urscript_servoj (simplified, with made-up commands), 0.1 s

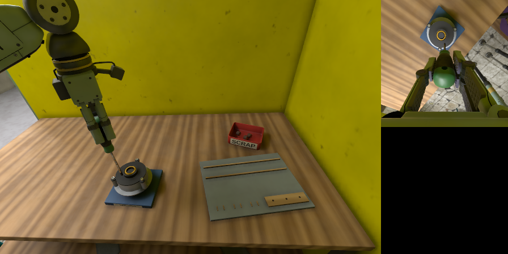R joints -80 114 63 100 60 110 9, 616 166 260, 0 1 -100, -65 -76 -1, 31. Torso joints 608. Base. Camera 359 -165 511, 75 30 -58, 33 -94 -6
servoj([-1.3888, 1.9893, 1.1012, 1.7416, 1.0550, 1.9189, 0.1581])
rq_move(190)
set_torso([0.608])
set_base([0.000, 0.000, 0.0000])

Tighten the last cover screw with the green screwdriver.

servoj([-1.3650, 2.0048, 1.1065, 1.7527, 1.0309, 1.8990, -0.3429])
rq_move(209)
set_base([0.000, 0.000, 0.0001])
